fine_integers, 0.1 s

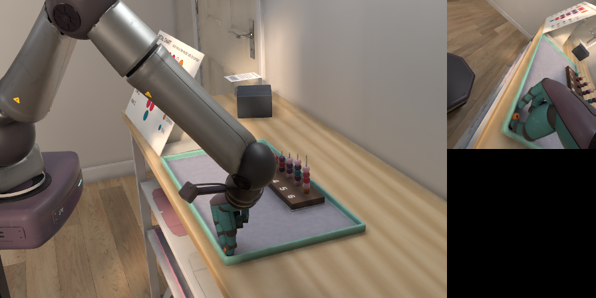R 459 -22 24, 0 0 -100, -37 93 0, 13, tips 15 27 125, 15 67 125, 6 44 74, -10 40 66, -21 39 59. Camera 521 -921 598, -6 92 -39, 100 4 -5
45869,-2165,2447,5835,-30853,-24,1306,1542,2717,12456,1509,6680,12502,606,4365,7432,-957,3987,6592,-2094,3931,5930

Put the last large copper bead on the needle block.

45643,-1670,2289,5838,-30852,-26,1265,1575,2739,12481,1492,6642,12493,579,4303,7394,-958,3987,6533,-2084,3951,5953
